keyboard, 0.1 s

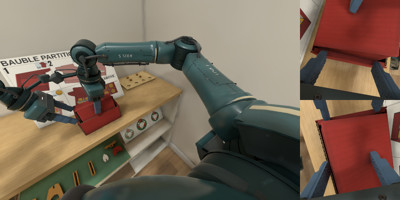R -235 280 313, -25 97 4, -64 -19 75, 69. L -319 302 277, 42 84 35, 64 0 -77, 78. Base. Camera 1208, 0 63 77, 100 0 0

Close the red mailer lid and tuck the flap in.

R> r8 j1 x1
